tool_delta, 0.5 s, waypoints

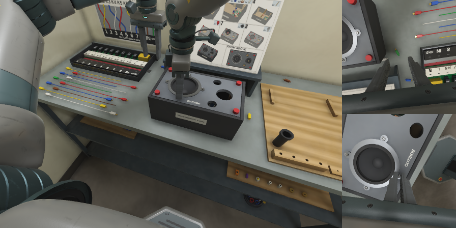R 30 375 407, 0 100 0, -7 0 -100, 8. L -82 342 623, 0 100 0, -94 0 35, 50. Base. Camera 1322, 0 77 64, 100 0 0

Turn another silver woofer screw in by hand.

R500500500500500499515 L500501501500500500500 B500500500
